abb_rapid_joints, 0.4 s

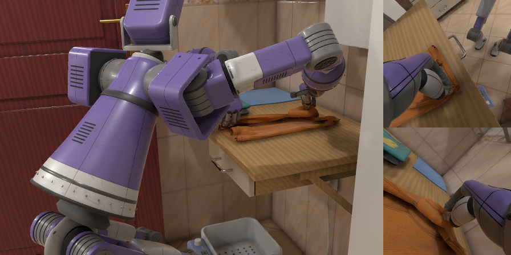R joints 156 46 -146 90 63 6 38, 684 -208 846, 42 14 -90, 68 61 41, 0, tips 15 49 120, 20 58 125, 4 56 124, -12 52 122. L joints 116 18 -75 101 87 -96 -37, 458 -2 819, 22 41 -88, 42 78 47, 0, tips 15 -42 123, 18 -58 125, 3 -56 124, -12 -52 122. Torso joints 262. Base. Camera -621 -814 1268, 70 63 -33, 66 -75 -5
T_ROB_R: MoveAbsJ [156.1,45.5,-146.1,90.4,63.0,5.8,37.6], vmax, fine, tool0;
T_ROB_R: g_MoveTo 0.0;
T_ROB_R: Set_thumb [14.8,49.0,120.0];
T_ROB_R: Set_index [20.1,57.9,125.0];
T_ROB_R: Set_middle [3.9,56.0,124.2];
T_ROB_R: Set_ring [-12.4,52.1,121.9];
T_ROB_L: MoveAbsJ [115.6,18.4,-75.2,101.1,87.3,-95.8,-36.9], vmax, fine, tool0;
T_ROB_L: g_MoveTo 0.0;
T_ROB_L: Set_thumb [14.7,-42.3,123.2];
T_ROB_L: Set_index [18.3,-58.1,125.3];
T_ROB_L: Set_middle [3.2,-55.7,124.1];
T_ROB_L: Set_ring [-12.5,-51.8,121.9];
Set_torso [261.7];
Set_base [0.0,0.0,0.0];

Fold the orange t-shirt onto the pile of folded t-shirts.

T_ROB_R: MoveAbsJ [154.3,46.2,-147.9,89.1,52.1,8.5,47.9], vmax, fine, tool0;
T_ROB_R: Set_thumb [19.2,69.0,108.9];
T_ROB_R: Set_index [19.6,39.5,116.8];
T_ROB_R: Set_middle [4.7,48.9,120.9];
T_ROB_R: Set_ring [-12.4,52.1,122.0];
T_ROB_L: MoveAbsJ [115.3,16.4,-76.8,101.2,85.3,-95.7,-35.0], vmax, fine, tool0;
T_ROB_L: Set_thumb [18.9,-71.5,108.0];
T_ROB_L: Set_index [19.6,-39.2,117.1];
T_ROB_L: Set_middle [4.2,-47.6,120.4];
T_ROB_L: Set_ring [-12.5,-51.6,121.9];
Set_base [-0.2,0.1,0.0];
